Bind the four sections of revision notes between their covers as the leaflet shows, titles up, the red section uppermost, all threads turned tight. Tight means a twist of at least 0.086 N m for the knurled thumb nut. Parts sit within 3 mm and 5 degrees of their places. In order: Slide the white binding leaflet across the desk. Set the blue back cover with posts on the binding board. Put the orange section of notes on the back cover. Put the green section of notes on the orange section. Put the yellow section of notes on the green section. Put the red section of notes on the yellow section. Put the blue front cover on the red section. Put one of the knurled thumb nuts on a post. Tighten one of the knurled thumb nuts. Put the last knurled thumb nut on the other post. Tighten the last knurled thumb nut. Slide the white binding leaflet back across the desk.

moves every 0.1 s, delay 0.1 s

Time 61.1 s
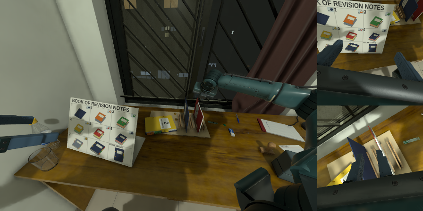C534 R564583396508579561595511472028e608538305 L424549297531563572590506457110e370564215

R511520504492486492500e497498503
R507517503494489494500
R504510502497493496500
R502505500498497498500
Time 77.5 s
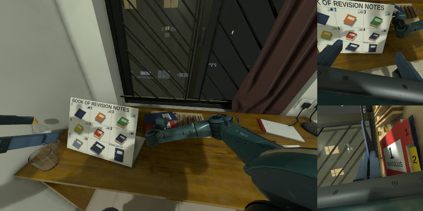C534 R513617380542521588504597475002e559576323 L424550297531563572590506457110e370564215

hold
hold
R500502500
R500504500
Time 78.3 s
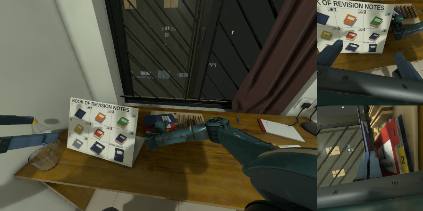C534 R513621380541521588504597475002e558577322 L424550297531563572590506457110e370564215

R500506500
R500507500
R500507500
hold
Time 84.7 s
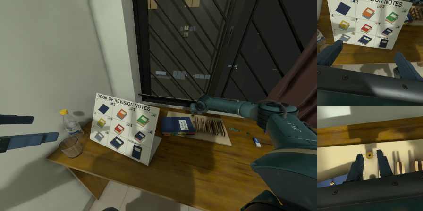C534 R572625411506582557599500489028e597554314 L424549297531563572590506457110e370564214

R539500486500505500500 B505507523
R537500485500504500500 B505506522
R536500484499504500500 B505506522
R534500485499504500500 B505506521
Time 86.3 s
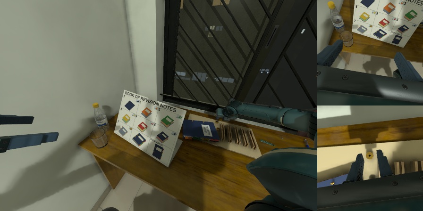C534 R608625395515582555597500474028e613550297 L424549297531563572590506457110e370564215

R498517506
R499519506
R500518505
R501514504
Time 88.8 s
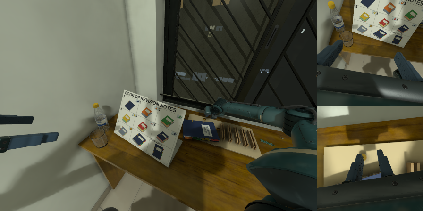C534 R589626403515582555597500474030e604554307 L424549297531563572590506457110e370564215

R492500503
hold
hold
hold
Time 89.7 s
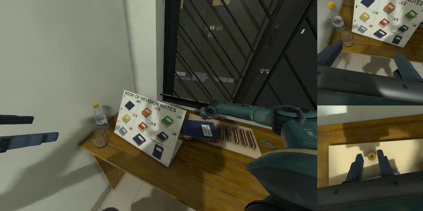C534 R587631405515582555597500474030e601557310 L424549297531563572590506457110e370564215

R501512503
R500507502
hold
hold
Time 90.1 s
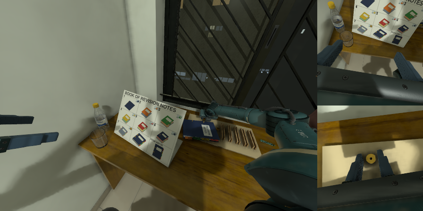C534 R587635407515582555597500474030e599559311 L424549297531563572590506457110e370564215

R501500500500499500470
hold
hold
hold
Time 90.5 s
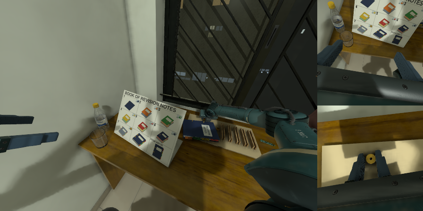C534 R587635407514582556597500475019e599559311 L424549297531563572590506457110e370564215

hold
hold
R500491500
R499482498
R494471491
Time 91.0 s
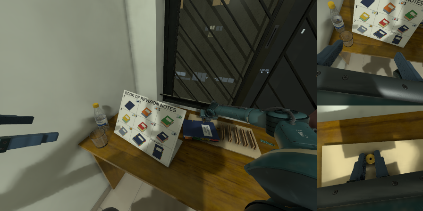C534 R587633407514582556597500475019e601557310 L424549297531563572590506457110e370564215

R489467482500499500500
R483474471500498500500
R480487466500497500500
R485503475
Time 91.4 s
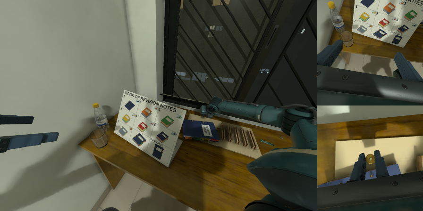C534 R582622397513582556597500477019e609552303 L424549297531563572590506457110e370564215

R493513488e501499499
R498512497
hold
R500501500
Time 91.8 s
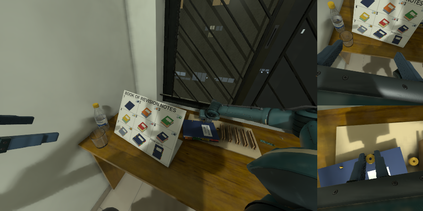C534 R579625392513582556598500478019e609552302 L424550297531563572590506457110e370564214

hold
hold
R500501500
R501503500
R501504500
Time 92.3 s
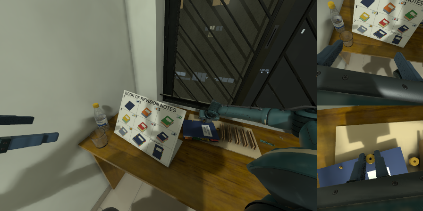C534 R579626393512582556598500478019e609552303 L424550297531563572590506457110e370564215

R501504500
R501505500
R501505500
R500504500
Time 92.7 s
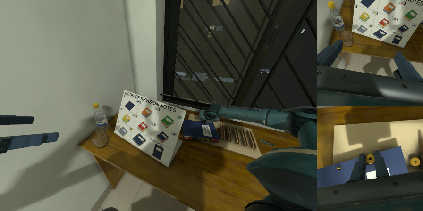C534 R579628393512582556598500478019e609552303 L424550297531563572590506457110e370564215

R500503500
hold
hold
R500501500500499500517
hold
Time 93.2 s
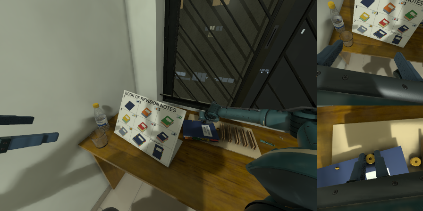C534 R579628393512582556598500478020e609553303 L424550297531563572590506457110e370564215

hold
hold
R500500500499501500500
R499500500498502501500
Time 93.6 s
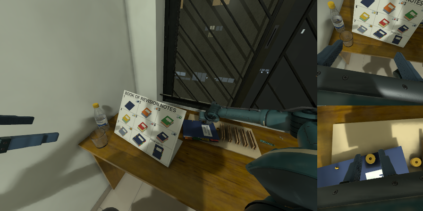C534 R579629393512582556598500479036e609553303 L424550297531563572590506457110e370564215

R499500500495503503500
R500500499491504505500
R500500499488506506500
R500500499486507506500
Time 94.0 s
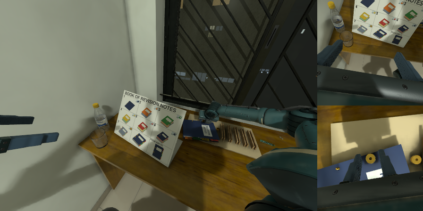C534 R579629392511587547596503474036e607553305 L424550297531563572590506457110e370564215

R499500499485507506500
R499500498485507506500
R499500498486508506500
R500499498486508505500
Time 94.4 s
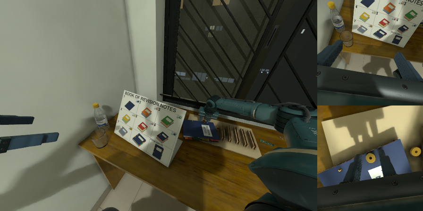C534 R579629392506596526593504463036e601554311 L424550297531563572590506457110e370564215

R500499499486507505500
R499500499486507504500
R499501499488506503500
R499500499492504502500
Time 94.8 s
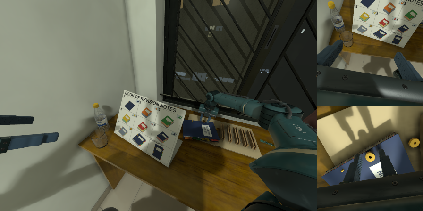C534 R579629391502600505588501452036e592556317 L424550297531563572590506457110e370564215

R500499499496502501500
hold
hold
hold
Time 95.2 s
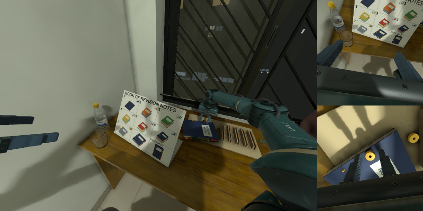C534 R579628391500600500587500450036e590556318 L424550297531563572590506457110e370564215

R500501501500500500492
R501501501500500501464
hold
hold
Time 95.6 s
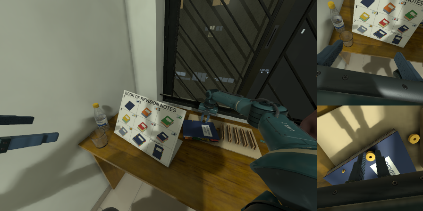C534 R579629391500600500586500450020e589556319 L424550297531563572590506457110e370564215

hold
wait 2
R500501500500505500500
R500501500500513500500
R500502500500524500500
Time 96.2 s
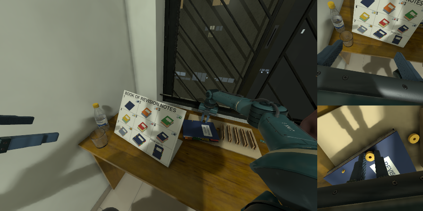C534 R579629391500600500584500445018e589556319 L424550297531563572590506457110e370564215

R500502500500537500500
R500501500500545500500
R500501500500548500500
R500501500500549500500
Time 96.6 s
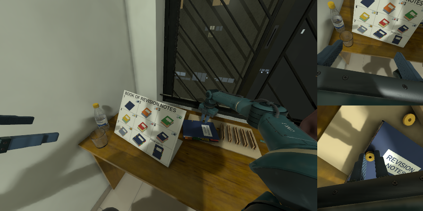C534 R579629391500600500543500410018e589557318 L424550297531563572590506457110e370564215

R500501500500549500500
R500501500500548501500
R500501500500548501500
R500502500500548500500
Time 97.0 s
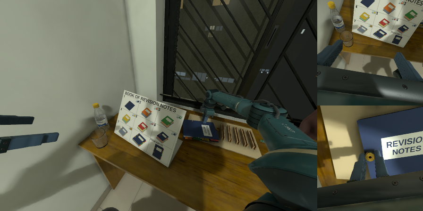C534 R579629391500600500472500404018e589558318 L424550297531563572590506457110e370564215

R500502500500548500500
R500501500500548501500
R500502500500549501500
R500502500500548500500
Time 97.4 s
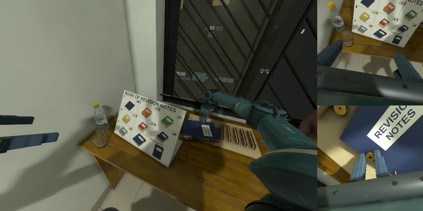C534 R579629391500600500416500445018e589559318 L424550297531563572590506457110e370564215

R500502500500548500500
R500501500500548501500
R500502500500548501500
R500502500500549501500
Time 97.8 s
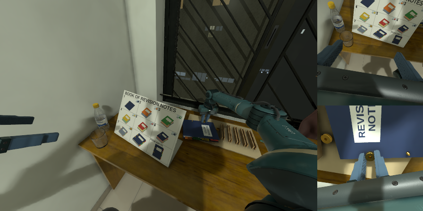C534 R579629391500600500401500513018e589559318 L424550297531563572590506457110e370564215

R500502500500548501500
R500501500500548501500
R500501500500549501500
R500502500500549501500
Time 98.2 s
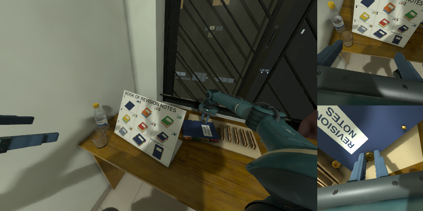C534 R579629391501600500434500575018e589560318 L424550297531563572590506457110e370564215

R500502500500548501500
R500502500500548501500
R500502500500549501500
R500502500500548501500
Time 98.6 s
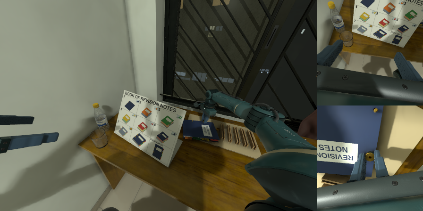C534 R579629391500600500499500600018e589561318 L424550297531563572590506457110e370564215

R500502500500548500500
R500502500500549500500
R500502500500548500500
R500502500500538500500
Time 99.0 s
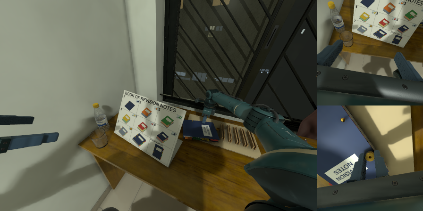C534 R579629391500600500565500576018e589562318 L424550297531563572590506457110e370564215

R500501500500525500500
R500501500500513500500
R500501500500505500500
hold
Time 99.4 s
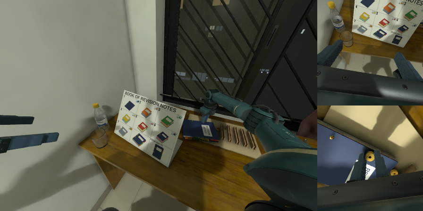C534 R579629391500600500586500552018e589563317 L424550297531563572590506457110e370564215

hold
R500501500500491500510
R500501500500481500500
R500501500500466500500
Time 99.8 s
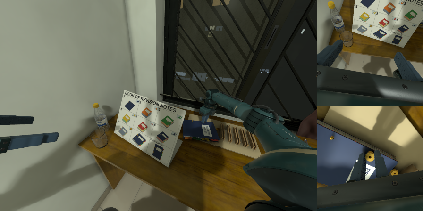C534 R579629391500600500581500558027e589563317 L424550297531563572590506457110e370564215

R500500500501453500500
R500500500500446500500
R500500500500444500500
R499500500500444500500e501496501
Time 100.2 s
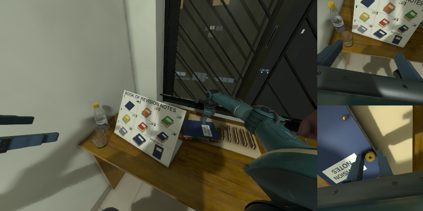C534 R579629391500600500525500597028e588563317 L424550297531563572590506457110e370564215

R500500500500445499500
R500499500501445500500
R500500500500444500500
R501500500500445499500
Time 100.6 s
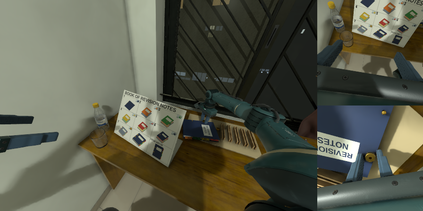C534 R579629391500600500447499585028e589562317 L424549297531563572590506457110e370564215

R500500500500445499500
R500500500500444500500
R500500500500444500500e500496501
R500500500500445500500
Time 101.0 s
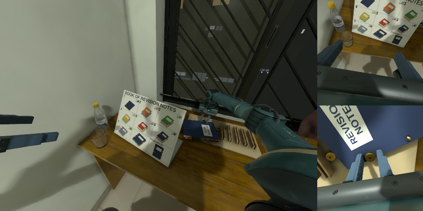C534 R579629391500600500402500519028e589561317 L424549297531563572590506457110e370564215

R500500500500445499500
R500500500500444499500
R500500500500444500500
R500500500500445500500
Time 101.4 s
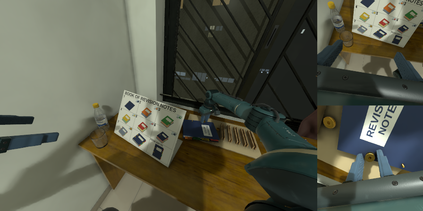C534 R579629391500600500419500441028e589561317 L424550297531563572590506457110e370564215

R500500500500445500500
R500500500500444499500e500497502
R500500500500445499500
R500500500501445500500
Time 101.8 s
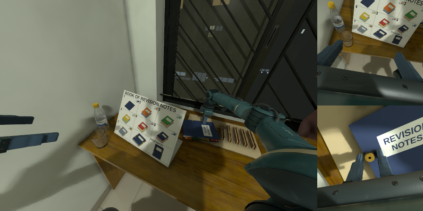C534 R579629391500600500487500401028e589560318 L424549297531563572590506457110e370564215

R500500500500444500500
R500500500500445500500
R499500500500445500500
R500500500500444499500e500498500
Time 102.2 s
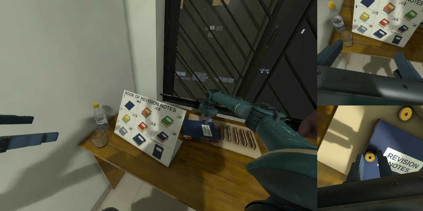C534 R579629391500600500563500422028e589561318 L424549297531563572590506457110e370564215

R501500500500447499472
R500500500500459500500
R500500500500474500500
R500500500500487500500
